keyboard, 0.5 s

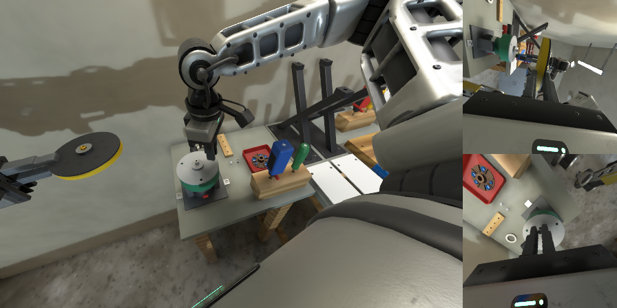R -50 294 269, 1 100 1, -21 1 -98, 10. L -353 241 193, 90 0 43, 0 -100 0, 13. Base. Head -30 48. Camera 501, 0 74 67, 100 0 0

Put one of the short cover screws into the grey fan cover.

R> a26 f34 s33 x10 L> x13
